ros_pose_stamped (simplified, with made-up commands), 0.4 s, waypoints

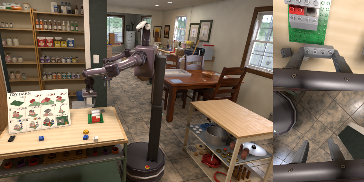R 508 -203 123, 0 0 -100, 96 -30 0, 44. L 460 356 128, 1 0 -100, 88 47 1, 62. Base. Camera -188 1721 789, 16 -93 -33, -98 -19 5
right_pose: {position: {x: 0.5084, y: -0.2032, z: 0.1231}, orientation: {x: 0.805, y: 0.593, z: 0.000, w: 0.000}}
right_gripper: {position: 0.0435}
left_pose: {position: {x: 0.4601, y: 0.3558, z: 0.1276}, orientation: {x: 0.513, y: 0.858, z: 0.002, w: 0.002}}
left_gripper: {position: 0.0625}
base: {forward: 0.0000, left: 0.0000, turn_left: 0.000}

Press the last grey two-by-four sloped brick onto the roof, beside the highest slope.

right_pose: {position: {x: 0.5078, y: -0.2028, z: 0.1235}, orientation: {x: 0.805, y: 0.593, z: -0.001, w: 0.000}}
left_pose: {position: {x: 0.3928, y: 0.3993, z: 0.1419}, orientation: {x: 0.526, y: 0.850, z: 0.001, w: 0.002}}
left_gripper: {position: 0.0526}
base: {forward: -0.0001, left: 0.0000, turn_left: 0.000}
